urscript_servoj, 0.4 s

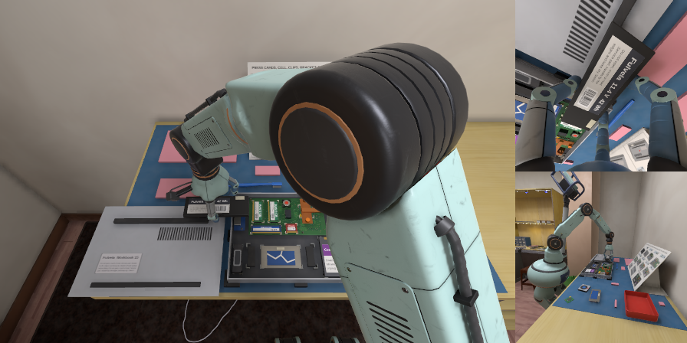R joints -38 30 96 -11 46 45, 400 319 63, 3 -2 -100, 100 1 3, 73, tips 0 -41 151, 39 27 148, -37 27 150. Torso joints 230. Base. Head 0 52. Camera 50 210 648, 62 0 -79, 0 -100 0
servoj([-0.6701, 0.5205, 1.6760, -0.1961, 0.8054, 0.7854])
rq_move(123)
set_thumb([0.000, -0.041, 0.151])
set_index([0.039, 0.027, 0.148])
set_middle([-0.037, 0.027, 0.150])
set_torso([0.230])
set_base([0.000, 0.000, 0.0000])
set_head([-0.0007, 0.9075])

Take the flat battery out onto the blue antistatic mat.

servoj([-0.7278, 0.7659, 1.2085, -0.1944, 1.0141, 0.7987])
rq_move(150)
set_thumb([0.000, -0.019, 0.146])
set_index([0.035, 0.017, 0.148])
set_middle([-0.028, 0.011, 0.147])
set_base([0.000, 0.000, -0.0001])
